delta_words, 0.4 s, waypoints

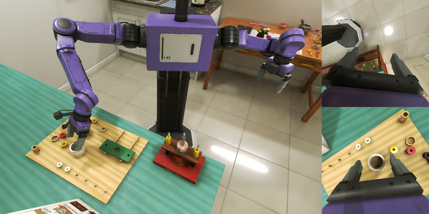R -366 670 475, -38 86 -33, -66 0 75, 80. L 510 502 685, 0 100 0, 50 0 -87, 94. Base. Camera 1553, 1 69 72, 100 -2 0

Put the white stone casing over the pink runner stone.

R down 41 away 1 tipaway 0 L right 0 B500500500
